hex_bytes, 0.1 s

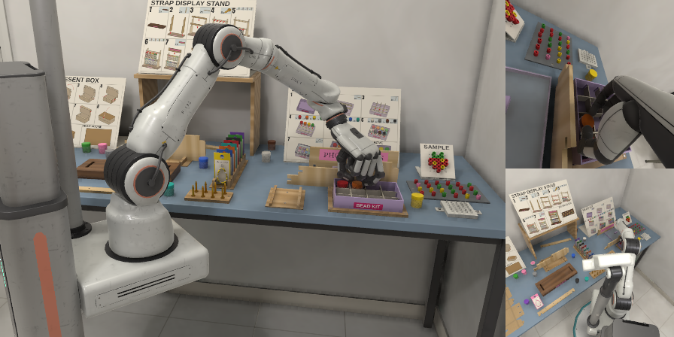R 327 505 1278, -2 100 1, 78 2 -62, 13, tips 25 41 155, 25 89 156, 9 63 91, -14 60 82, -31 59 74. Base. Camera 543, 0 34 94, 100 -1 0

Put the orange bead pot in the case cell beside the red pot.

800800800800800800FFF8008008007FC80E803800800800800800800800800800800800800
